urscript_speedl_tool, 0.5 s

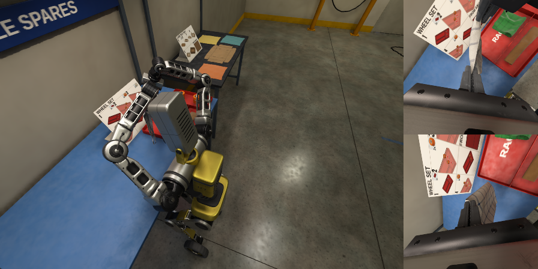R -312 638 899, -46 89 3, 88 46 11, 2. L -299 640 773, -36 83 43, 93 35 11, 3. Base. Camera 1005, 0 74 68, 100 0 0

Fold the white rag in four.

speedl(in_tool([0.103, 0.094, -0.035, 0.09, 0.20, 0.38]), a=5) # right
rq_move(255) # right
speedl(in_tool([0.099, 0.046, 0.035, -0.14, 0.26, 0.37]), a=5) # left
rq_move(244) # left
set_base([0.000, 0.000, 0.000])
